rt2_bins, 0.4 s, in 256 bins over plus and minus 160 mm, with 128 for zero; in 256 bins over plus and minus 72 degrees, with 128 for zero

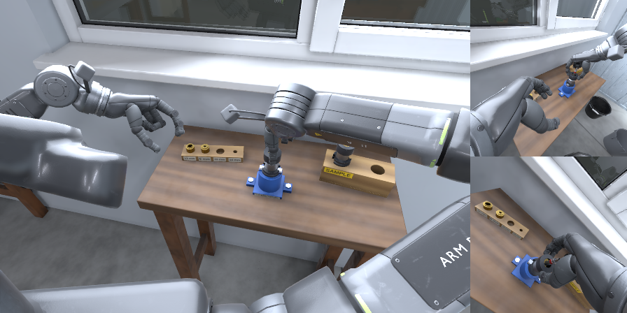R 473 -281 127, -1 0 -100, 99 -14 -1, 36, tips 14 20 124, 24 70 125, 6 71 125, -9 40 59, -21 40 53. L 476 -46 187, -45 -52 -73, -76 65 0, 52, tips 15 -13 124, 24 -80 125, 7 -80 125, -10 -41 66, -22 -39 60. Camera 8 -175 586, 71 -3 -71, -7 -100 -2

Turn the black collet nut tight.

0 128 127 128 128 128 50 201 128 130 127 128 128 128 127 127 128 128 128 127 128 129 127 128 128 128 128 128 128 119 128 128 128 128 128 128 128 128 128 128 128 128 128 128 128
